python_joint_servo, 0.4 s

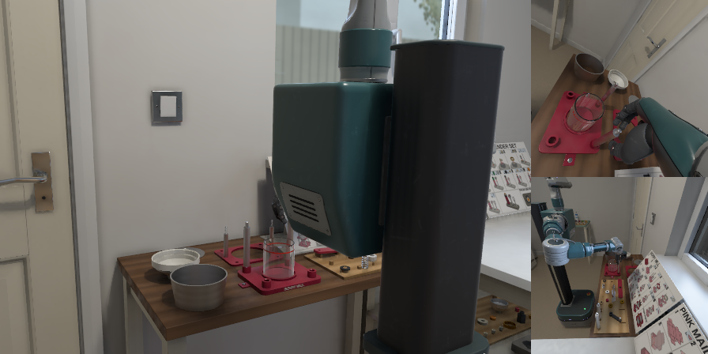R joints 79 68 -88 107 108 -49 -38, 491 -173 134, 1 6 -100, 37 93 6, 27, tips 15 26 124, 24 68 126, 7 68 125, -10 41 66, -22 40 59. Torso joints 673. Base. Camera -461 449 445, 86 -49 -18, -49 -87 2
arm.servo_j([1.374, 1.181, -1.539, 1.871, 1.880, -0.856, -0.670])
arm.gripper.move(0.027)
arm.move_thumb(0.015, 0.026, 0.124)
arm.move_index(0.024, 0.068, 0.126)
arm.move_middle(0.007, 0.068, 0.125)
arm.move_ring(-0.010, 0.041, 0.066)
arm.move_little(-0.022, 0.040, 0.059)
torso.move(0.673)
base.move(0.000, 0.000, 0.000)

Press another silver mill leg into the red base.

arm.servo_j([1.455, 1.318, -1.507, 1.872, 2.006, -0.995, -0.780])
arm.move_little(-0.021, 0.039, 0.060)
torso.move(0.672)
